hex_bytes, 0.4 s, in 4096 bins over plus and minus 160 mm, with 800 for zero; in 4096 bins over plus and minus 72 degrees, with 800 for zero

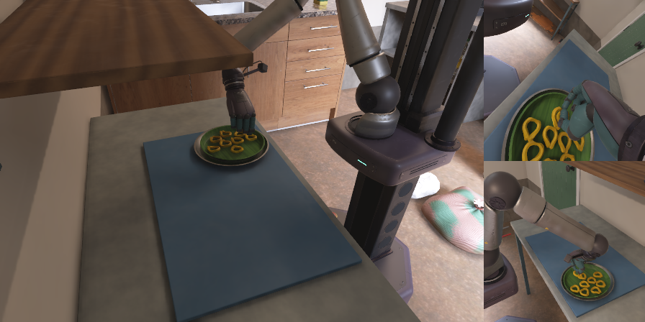R 10 512 846, 0 100 -1, 34 -1 -94, 0, tips 17 38 107, 19 51 108, 6 43 70, -10 41 62, -22 40 56. Base. Camera 586, 0 59 81, 100 1 0

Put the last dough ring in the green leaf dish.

83F7AF82B8047FF800FFF800800800800800800800800800800800800800800800800800800
